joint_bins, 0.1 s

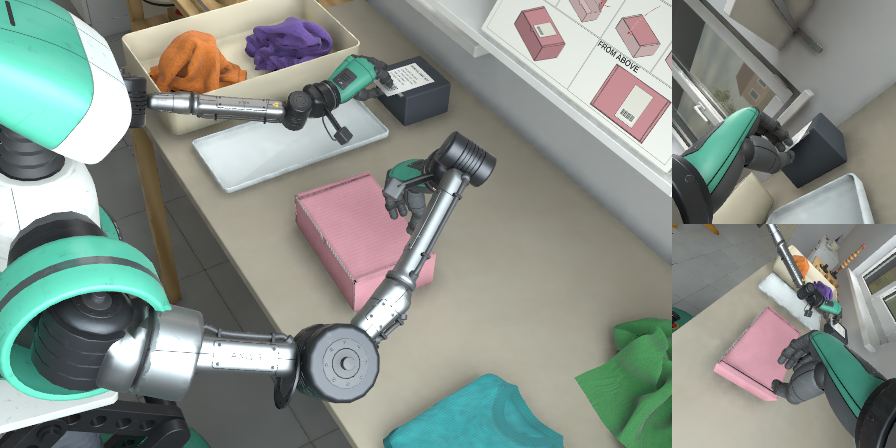R joints 73 20 -44 72 84 -92 -53, 562 -43 944, -1 0 -100, -7 100 0, 26, tips 15 27 124, 21 68 125, 4 67 125, -12 68 122, -28 70 109. L joints 53 42 -54 65 -49 -32 104, 754 394 861, 74 31 -59, -61 -4 -79, 5, tips 15 -35 125, 21 -56 126, 4 -53 126, -13 -52 122, -28 -54 109. Torso joints 218. Base. Camera 58 -855 1871, 31 64 -70, 91 -42 1

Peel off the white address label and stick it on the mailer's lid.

128 128 128 128 128 128 128 68 128 128 128 128 128 128 128 128 128 128 128 128 128 128 128 129 129 128 131 133 128 123 0 128 127 127 128 130 127 128 129 128 128 129 128 128 129 128 128 128 128 128
